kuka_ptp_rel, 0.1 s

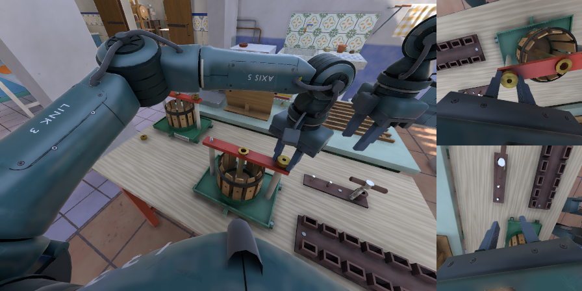R joints 126 58 -113 104 -71 95 -48, 433 -297 270, 0 -1 -100, -100 0 0, 44. L joints 107 -8 -94 78 -72 88 40, 383 -130 218, -1 2 -100, 71 70 1, 32. Torso joints 335. Base. Head 7 43. Camera 111 10 509, 73 9 -68, 12 -99 0

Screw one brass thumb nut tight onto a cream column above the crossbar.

R: PTP_REL {A1 -0.03, A2 0.00, A3 -0.01, A4 -0.05, A5 -0.01, A6 -0.02, A7 -0.06}
L: PTP_REL {A1 -0.66, A2 -0.09, A3 0.73, A4 -0.07, A5 -0.98, A6 0.69, A7 -11.19}
L: GRIP(0.0)
